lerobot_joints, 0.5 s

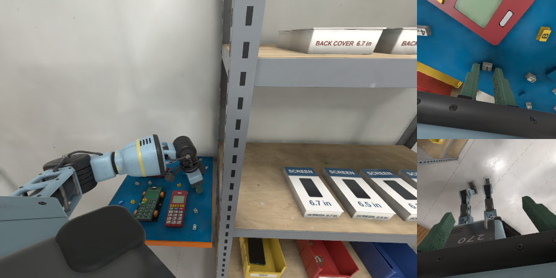R joints 121 31 -52 129 -52 115 -70, 264 -141 357, 0 0 -100, 0 -100 0, 110. L joints 65 63 -52 99 -110 77 -1, 500 392 19, 18 -10 -98, 50 87 1, 23. Torso joints 458. Base. Head 39 32. Camera 152 56 546, 66 54 -52, 63 -78 0
{"right_j1.pos": 120.7, "right_j2.pos": 30.7, "right_j3.pos": -52.1, "right_j4.pos": 129.1, "right_j5.pos": -52.2, "right_j6.pos": 115.4, "right_j7.pos": -69.5, "right_grip.pos": 100, "left_j1.pos": 64.9, "left_j2.pos": 63.1, "left_j3.pos": -51.9, "left_j4.pos": 99.0, "left_j5.pos": -109.5, "left_j6.pos": 77.2, "left_j7.pos": -0.7, "left_grip.pos": 21, "t1.pos": 457.6, "forward.pos": 0.0, "left.pos": 0.0, "turn_left.pos": 0.0, "pan.pos": 39.0, "tilt.pos": 31.5}

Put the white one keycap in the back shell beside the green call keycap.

{"right_j1.pos": 120.7, "right_j2.pos": 30.7, "right_j3.pos": -52.1, "right_j4.pos": 129.1, "right_j5.pos": -52.2, "right_j6.pos": 115.4, "right_j7.pos": -69.6, "right_grip.pos": 100, "left_j1.pos": 64.9, "left_j2.pos": 62.8, "left_j3.pos": -51.9, "left_j4.pos": 98.8, "left_j5.pos": -109.7, "left_j6.pos": 77.2, "left_j7.pos": -0.7, "left_grip.pos": 10, "t1.pos": 457.6, "forward.pos": 0.1, "left.pos": -0.1, "turn_left.pos": 0.0, "pan.pos": 39.0, "tilt.pos": 31.5}
